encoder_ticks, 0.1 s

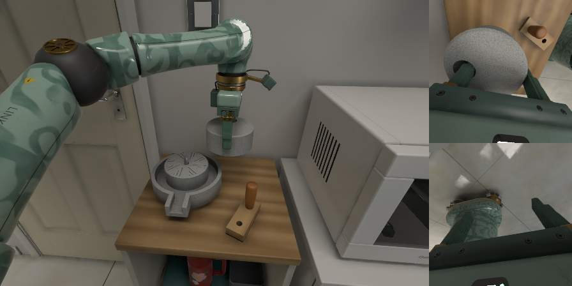R joints 27 -13 21 101 84 164 80, 423 -288 605, -23 0 -97, 0 -100 0, 110. L joints 132 34 -110 68 151 -115 2, 632 264 980, -2 0 -100, -93 -38 2, 81. Torso joints 176. Base. Head 32 30. Camera 222 49 1230, 73 46 -51, 53 -85 0
2356,1902,2286,3202,3001,3916,2955,110,3555,2430,795,2824,3761,738,2071,81,176,0,0,2048,2415,2395

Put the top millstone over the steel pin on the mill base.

2352,1906,2282,3202,3009,3914,2961,110,3611,2508,778,2906,3774,712,2102,71,177,0,0,2048,2415,2395
